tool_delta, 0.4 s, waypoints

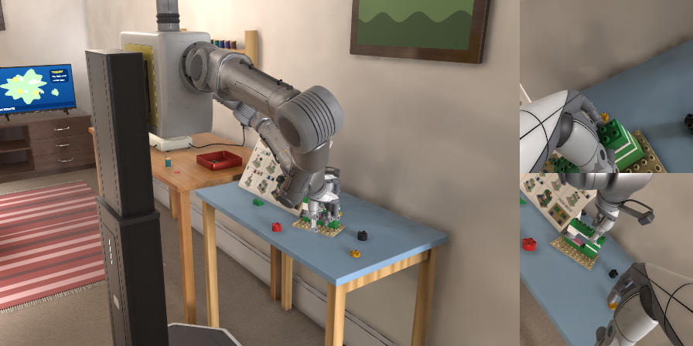R 173 575 1249, 0 100 0, 62 0 78, 24, tips 15 23 122, 17 79 123, 7 47 80, -11 44 71. L 236 608 1503, 0 100 1, -56 1 -83, 14, tips 16 -29 120, 18 -70 122, 7 -48 67, -11 -47 60. Base. Camera 687, 0 31 95, 100 1 0

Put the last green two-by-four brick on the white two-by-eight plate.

R500501500500500500500t500500500i500499500m500500500r500500499 L500500512499500500486t502478495i504521491m500500500r500500500 B500500500
